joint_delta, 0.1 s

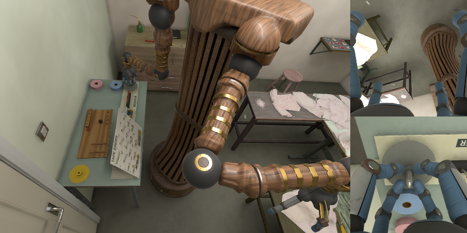R joints -17 -11 103 79 11 -82 -89, 12 -707 76, 0 1 -100, 100 3 0, 32, tips 0 -26 178, 25 0 178, 0 26 178, -25 0 178. L joints 14 82 87 125 -86 -97 21, 218 690 602, 0 0 -100, 94 -34 0, 195, tips 0 110 179, 110 0 179, 0 -110 179, -110 0 179. Torso joints 757. Base. Camera 734 451 1339, -48 -38 -79, -71 70 10

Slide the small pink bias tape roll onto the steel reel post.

R521516504547483455486501t500499500i501500500m500501500r499500500 L500499501500501500500500 T501 B500500500
